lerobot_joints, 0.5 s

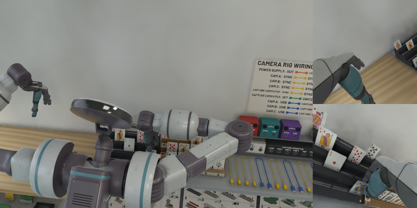R joints 138 49 -93 138 -114 97 -85, 582 -117 85, -5 -7 -100, 99 -16 -4, 3, tips 21 41 153, 24 75 155, 9 54 93. L joints 123 96 -44 128 96 -92 34, 490 450 305, 0 0 -100, -100 0 0, 119, tips 21 14 152, 30 -130 154, 6 -130 154. Torso joints 280. Camera -953 -417 1117, 88 16 -44, 20 -98 4
{"right_j1.pos": 138.0, "right_j2.pos": 48.5, "right_j3.pos": -93.0, "right_j4.pos": 138.3, "right_j5.pos": -114.3, "right_j6.pos": 96.6, "right_j7.pos": -84.5, "right_grip.pos": 3, "right_thumb_x.pos": 21.2, "right_thumb_y.pos": 40.9, "right_thumb_z.pos": 153.4, "right_index_x.pos": 24.2, "right_index_y.pos": 75.3, "right_index_z.pos": 155.4, "right_middle_x.pos": 8.7, "right_middle_y.pos": 54.3, "right_middle_z.pos": 92.6, "left_j1.pos": 122.7, "left_j2.pos": 95.8, "left_j3.pos": -44.4, "left_j4.pos": 128.3, "left_j5.pos": 96.2, "left_j6.pos": -91.9, "left_j7.pos": 34.3, "left_grip.pos": 100, "left_thumb_x.pos": 21.4, "left_thumb_y.pos": 13.5, "left_thumb_z.pos": 151.9, "left_index_x.pos": 29.9, "left_index_y.pos": -129.6, "left_index_z.pos": 153.6, "left_middle_x.pos": 5.8, "left_middle_y.pos": -130.1, "left_middle_z.pos": 154.5, "t1.pos": 279.8}

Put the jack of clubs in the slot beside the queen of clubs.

{"right_j1.pos": 137.4, "right_j2.pos": 48.7, "right_j3.pos": -93.3, "right_j4.pos": 138.9, "right_j5.pos": -115.0, "right_j6.pos": 96.5, "right_j7.pos": -84.0, "right_grip.pos": 0, "right_thumb_x.pos": 21.3, "right_thumb_y.pos": 48.6, "right_thumb_z.pos": 153.5, "right_index_x.pos": 25.1, "right_index_y.pos": 65.6, "right_index_z.pos": 155.6, "right_middle_x.pos": 8.8, "right_middle_y.pos": 54.3, "right_middle_z.pos": 92.1, "left_j1.pos": 122.7, "left_j2.pos": 95.8, "left_j3.pos": -44.4, "left_j4.pos": 128.4, "left_j5.pos": 96.3, "left_j6.pos": -91.8, "left_j7.pos": 34.3, "left_grip.pos": 100, "left_thumb_x.pos": 21.4, "left_thumb_y.pos": 13.5, "left_thumb_z.pos": 151.9, "left_index_x.pos": 29.9, "left_index_y.pos": -129.6, "left_index_z.pos": 153.6, "left_middle_x.pos": 5.8, "left_middle_y.pos": -130.1, "left_middle_z.pos": 154.5, "t1.pos": 279.8}
